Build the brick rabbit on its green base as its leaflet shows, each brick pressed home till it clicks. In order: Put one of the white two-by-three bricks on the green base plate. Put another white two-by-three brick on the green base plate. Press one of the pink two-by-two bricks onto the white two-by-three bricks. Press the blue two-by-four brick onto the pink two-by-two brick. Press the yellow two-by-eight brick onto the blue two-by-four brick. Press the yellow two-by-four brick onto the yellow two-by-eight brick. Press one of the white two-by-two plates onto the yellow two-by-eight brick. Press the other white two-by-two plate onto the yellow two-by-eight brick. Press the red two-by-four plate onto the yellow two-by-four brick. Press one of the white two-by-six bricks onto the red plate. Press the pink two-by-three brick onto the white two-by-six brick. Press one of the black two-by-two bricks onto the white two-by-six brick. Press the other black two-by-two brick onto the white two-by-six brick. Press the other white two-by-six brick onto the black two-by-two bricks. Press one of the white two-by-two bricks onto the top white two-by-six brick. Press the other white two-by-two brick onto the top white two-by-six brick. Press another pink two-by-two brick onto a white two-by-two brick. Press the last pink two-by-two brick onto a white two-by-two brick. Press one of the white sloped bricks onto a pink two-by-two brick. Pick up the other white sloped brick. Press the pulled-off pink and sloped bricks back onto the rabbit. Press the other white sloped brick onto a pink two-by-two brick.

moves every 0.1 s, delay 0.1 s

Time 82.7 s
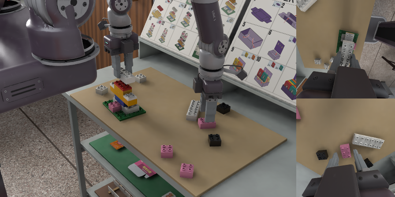C530 R542648478500600500489500599049e517529457 L477627504500600500415500447030e446507497

L498507499
hold
hold
hold
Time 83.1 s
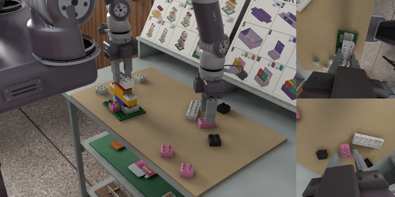C530 R543648478500600500489500599049e517529457 L477630504500600500415500448030e448510497

hold
hold
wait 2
L499502500
L500505500
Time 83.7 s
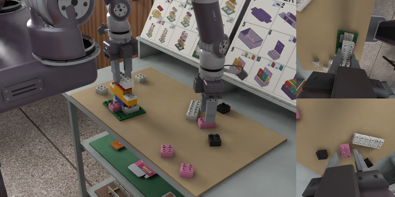C530 R543648478500600500489500599049e517529457 L477630504500600500415500448030e448510497

L499503500
L498500500
L498500499
L498500498
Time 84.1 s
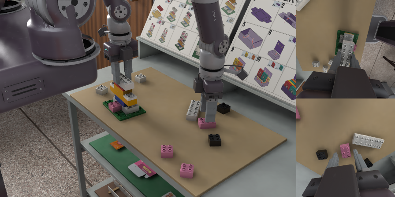C530 R543648478500600500489500599049e517529457 L477631504500600500415500448030e448511497

L500500498
R499500500 L501501499
R499503500 L500505500
R500508500 L499509500
